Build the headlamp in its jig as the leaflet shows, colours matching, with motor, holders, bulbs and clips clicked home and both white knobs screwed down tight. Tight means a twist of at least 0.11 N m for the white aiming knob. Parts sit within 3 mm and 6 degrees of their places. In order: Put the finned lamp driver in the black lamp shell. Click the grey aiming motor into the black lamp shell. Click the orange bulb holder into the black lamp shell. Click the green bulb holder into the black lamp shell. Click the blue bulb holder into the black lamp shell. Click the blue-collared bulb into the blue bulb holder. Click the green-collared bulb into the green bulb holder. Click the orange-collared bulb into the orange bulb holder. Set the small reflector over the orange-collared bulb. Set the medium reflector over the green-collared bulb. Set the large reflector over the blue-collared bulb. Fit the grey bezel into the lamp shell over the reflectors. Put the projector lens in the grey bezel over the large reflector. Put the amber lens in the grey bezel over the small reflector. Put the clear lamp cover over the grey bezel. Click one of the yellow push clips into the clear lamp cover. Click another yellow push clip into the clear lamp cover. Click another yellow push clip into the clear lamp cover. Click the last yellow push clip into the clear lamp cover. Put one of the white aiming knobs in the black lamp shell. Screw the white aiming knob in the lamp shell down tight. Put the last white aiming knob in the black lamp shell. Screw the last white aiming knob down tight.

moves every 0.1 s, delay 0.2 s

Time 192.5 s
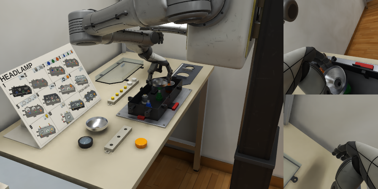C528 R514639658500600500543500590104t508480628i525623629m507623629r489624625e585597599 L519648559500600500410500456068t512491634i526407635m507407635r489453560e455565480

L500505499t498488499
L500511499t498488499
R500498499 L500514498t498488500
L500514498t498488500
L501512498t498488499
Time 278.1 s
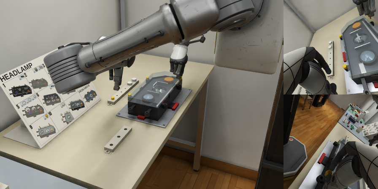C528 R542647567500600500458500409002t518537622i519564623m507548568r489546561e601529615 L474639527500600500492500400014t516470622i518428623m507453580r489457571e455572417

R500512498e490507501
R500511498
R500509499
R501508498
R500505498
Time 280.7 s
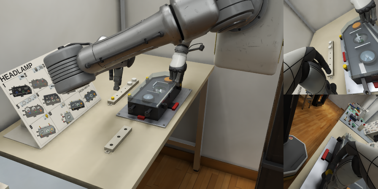C528 R542656567500600499457499410001t518538621i520562622m507549568r489547561e594534615 L474639527500600500492500400014t516470622i518428623m507453580r489457571e455572417

Rt502522491i503479489r500500499
R500499499t501517493i502484492m500500499
Rt501512496i501489496
R500498499t501508497i502492497
R500497499t500506498i501494498
R500496499501500500500t500505499i500495498
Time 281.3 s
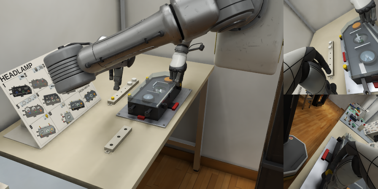C528 R542656567500600499458499409002t518538622i519563623m507549567r489547560e594534615 L474639527500600500492500400014t516470622i518428623m507453580r489457571e455572417

R500494499t500504499i500496499m500500502r500499501
Rt500503499i500497499m500499503r500499502
Rt500502499m500499504r500499503
Ri501498499m500499504r500499504
Ri500499499m500500504r500499504
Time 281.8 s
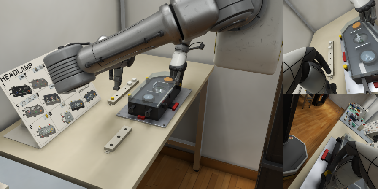C528 R542655567499600500457500410001t518539622i519563624m507548569r489546561e595533615 L474639527500600500492500400014t516470622i518428623m507453580r489457571e455572417

Rt500501500m500500502r500499502
R500500498t500501500i500499500m500500499r500500499
Rt500499500i500500501m500500498r500501497
R500501498i500501500m500500498
Rt500498500
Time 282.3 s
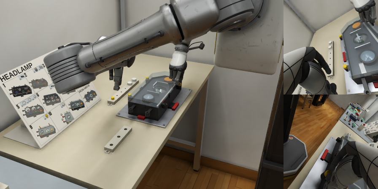C528 R542655567499600500457500410001t518538622i519563623m507548572r489545563e595533615 L474639527500600500492500400014t516470622i518428623m507453580r489457571e455572417

Ri500502500
R500499498t499496500i499504500
R500493498t499491501i499508500m500500503r500499503
R500485498t498490501i499506500m500499506r500499505
R500477498t498491501m499500506r500499506
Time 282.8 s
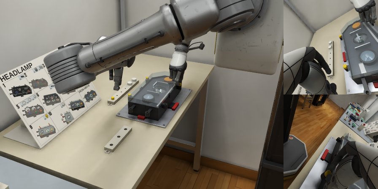C528 R542654567500600500457500410007t517535621i518568623m507547572r489545563e595533615 L474639527500600500492500400014t516470622i518428623m507453580r489457571e455572417

R501474498t500497500m499500505r500499505
R501477498t500501500m500500503r500499504
R501482497t501503500m500500502
R501490498500500499500m500500502
hold
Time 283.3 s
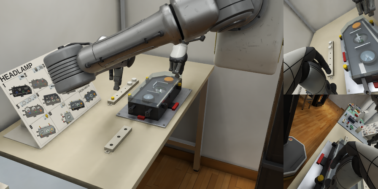C528 R542643567499600500458500409015t516529622i518572623m507547579r489543571e601526615 L474639527500600500492500400014t516470622i518428623m507453580r489457571e455572417

hold
hold
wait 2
R500499498
hold
hold
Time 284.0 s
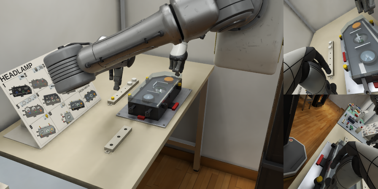C528 R542643567500600500458500409013t516530622i518572623m507547580r489543571e601525615 L474639527500600500492500400014t516470622i518428623m507453580r489457571e455572417

hold
Rt500499501i500501502
Rt498493507i499510509m499501512
Rt495479512i502524513m498513535
Rt494467510i506533509m498544550
Rt495470503i506527501m499557540
Ri506514498m502550517
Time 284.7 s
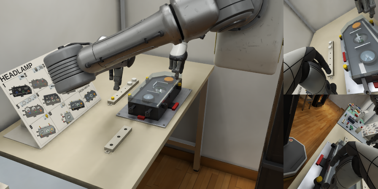C528 R542643567500600500458500409040t513516633i518591636m505552607r489543571e601525615 L474639527500600500492500400014t516470622i518428623m507453580r489457571e455572417

Rt499491498i503505499m503527503
hold
hold
R494496503500506500500t501506501i500497501m500495500 L499503505500498500500
R487492509500513500500t502510501i500493501m500491500e499493500 L496508514500496500500
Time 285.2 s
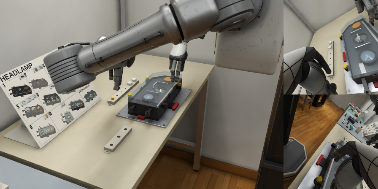C528 R542643567500600500458500409104t509490633i525612635m507612636r489543571e601525615 L474639527500600500492500400014t516470622i518428623m507453580r489457571e455572417

R477490516500521500500t502512500i500490500m500489499 L492513524500493500500
R470491520500527500500t502510500i501490500m500490500 L489517532500490500500
R465494522500530500500t502509500i501491500m500490500 L487522538500488501500
R463495522500531501500t502510500i500491500m500490500 L487524542501488501500
R463498524501533501500t502511500i500490500m500489500 L488522540501488501500
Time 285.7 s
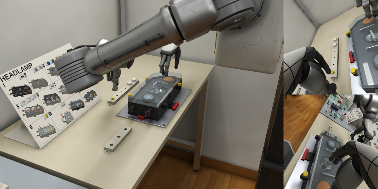C528 R529639576502600500427501432077t511505634i526599636m507597636r489543571e603525614 L469647541501600499506499400014t516470622i518428623m507453580r489457571e460579430

R463499525501534502500t502511500i500490500m500489500 L489519534501489501500
R463501525501533502500t502510500i500490500m500489500 L491514525501492501500
R463504525501533502500i500490500m500495500 L493510517501494501500
R463507525502533501500t500502500i500495500m500496500 L496504508
R464510525502533501500t500502501i500496500 L499501502
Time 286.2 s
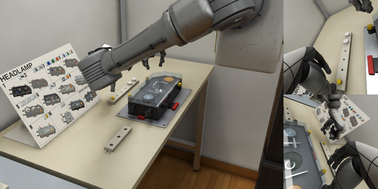C528 R510640589501600499402501483045t514521634i526582636m507581635r489543571e608547613 L464656557501600499522499402014t516470622i518428623m507453580r489457571e470585446

R466514526501533501500t500499500i500499500m500498500
R471519526501533501500i500499500
R478524525502532501500t500501500
R483526523502530501500
R486520519502524500500
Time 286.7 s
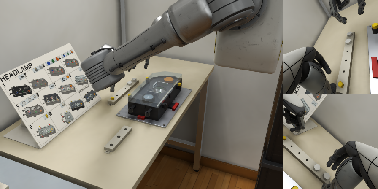C528 R493648603501600498408501539042t514521634i526579636m507579635r489543571e600570608 L463657558501600500523500403014t516470622i518428623m507453580r489457571e471586447

R488511513502517500500
R493503507502509500500
R498501502
hold
hold
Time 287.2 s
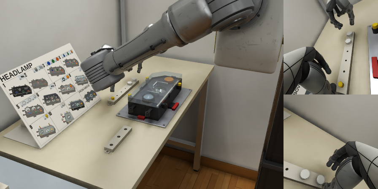C528 R488654609501600499421501562040t514523634i526579636m507579635r489543571e594579604 L463657558501600500523500403014t516470622i518428623m507453580r489457571e471586447

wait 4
R500498499
hold
hold
R501499499
L501503498
L500511498
L500518498e506506506
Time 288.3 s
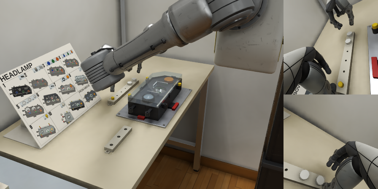C528 R488654609501600500421500561040t514523634i526579636m507579635r489543571e594580603 L463657558501600500523500403014t516470622i518428623m507453580r489457571e471586447

L501523498e509508507
L501522499t500497500i500503500e510509507
L501518499t501495500i501504500e510508507
L500511498i501504500e507505505
L501504498t501495500i501504500e504502504
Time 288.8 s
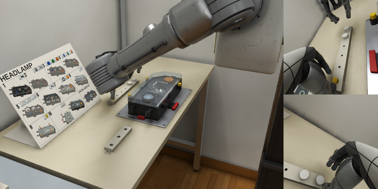C528 R488654609501600500421500561040t514523634i526579636m507579635r489543571e594580603 L463666558501600500523500403013t516470622i518428623m507453580r489457571e474590449

Lt501495500i500504500e502500503
Lt501495500i500504500
Lt501496500i500504500
Lt500498499i500502499m500500499
L501499499500500501500t500496498i500504498m500500497r500500497
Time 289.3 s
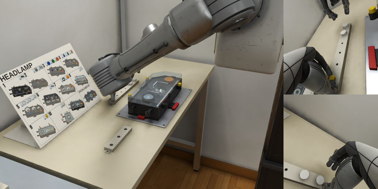C528 R488654609501600500421500561040t514523634i526579636m507579635r489543571e594580603 L463669558501600500523500403002t518462623i519434624m507453580r489457571e476591449

Lt500495498i501505497m500500496
Lt500494498i501506498r500500497
Lt500494498m500500497r500500497
Lt500494498m500500497r500500497
L500495499t500494498m500500497r500500497
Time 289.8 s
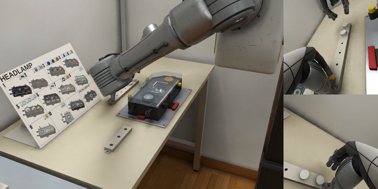C528 R488654609501600500421500561040t514523634i526579636m507579635r489543571e594580603 L463669558500600500523500403001t518462622i519435623m507453576r489457568e476591449

L500488499t500494499m500500497r500499497
L501481498500501500500
L503476497500502500500t500494498m500500497r500499497
L508471493500505500500
L517465489500508500500t500495498m500500497r500499498e480481488
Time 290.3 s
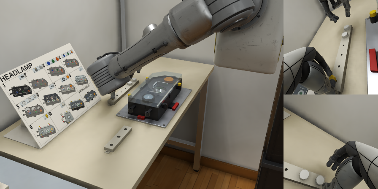C528 R488654609501600500421501561040t514523634i526579636m507579635r489543571e594580603 L463664558500600500522500402001t518461623i519435624m507453572r489456563e473589448

L525462483500511499500
L533462479500512499500t500495498m500499498r500498499
L538465476500513499500
L541470474499513499500
L543474472499513499500
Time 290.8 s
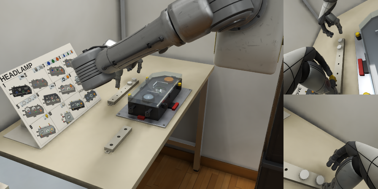C528 R488654609501600500421501561040t514523634i526579636m507579635r489543571e594580603 L475646551499600501506501400001t518461622i519435624m507452568r489454561e463581438

L545478471499514499500e489486488
L547483470499514499500e492489490
L548489470499513499500e495494492
L548499469499513499500t500495498
L548507469499513499500t500495498
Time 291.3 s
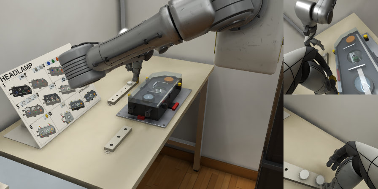C528 R488654609501600500421501561040t514523634i526579636m507579635r489543571e594580603 L497635538499600501483501402002t518461622i519435624m507452568r489453560e459577430

L544516472499513499500t500495498
L537524476499512499500t500494498
L527525483499510500500t500494498
R500499499 L518521489500507500500t500495498
L510514493500504499500t500495498
